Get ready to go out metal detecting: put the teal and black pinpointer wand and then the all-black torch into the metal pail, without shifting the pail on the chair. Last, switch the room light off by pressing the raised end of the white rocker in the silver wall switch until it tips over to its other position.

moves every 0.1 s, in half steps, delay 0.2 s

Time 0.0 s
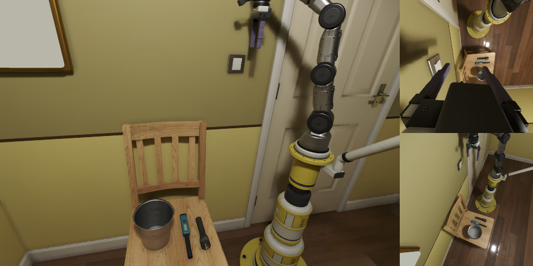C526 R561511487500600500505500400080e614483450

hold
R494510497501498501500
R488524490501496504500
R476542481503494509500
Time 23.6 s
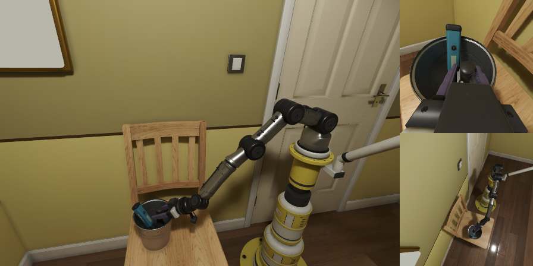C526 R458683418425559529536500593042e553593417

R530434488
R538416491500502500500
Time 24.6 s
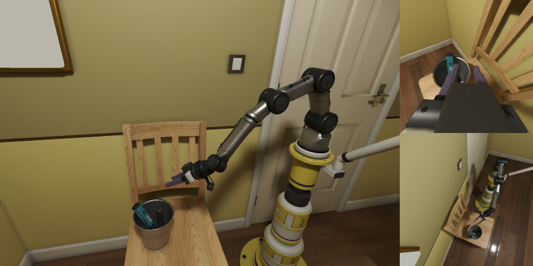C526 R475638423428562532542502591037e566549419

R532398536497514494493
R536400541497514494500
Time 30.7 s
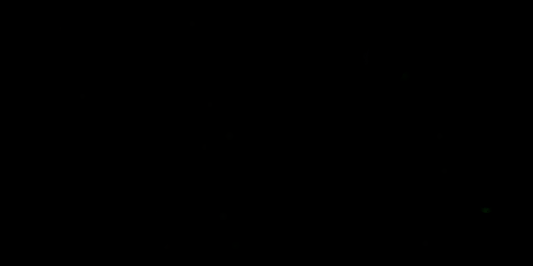C526 R553528485466569564588500547080e647489441

hold
hold
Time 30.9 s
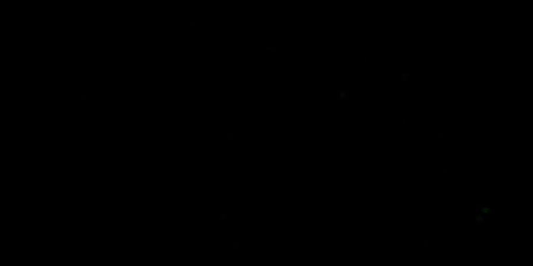C526 R553528485466569564588500547080e647489441

hold
hold
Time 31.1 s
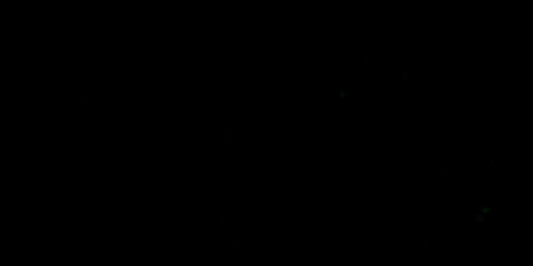C526 R553528485466569564588500547080e647489441

hold
hold
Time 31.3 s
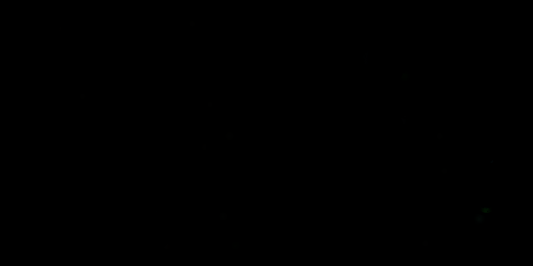C526 R553528485466569564588500547080e647489441

done
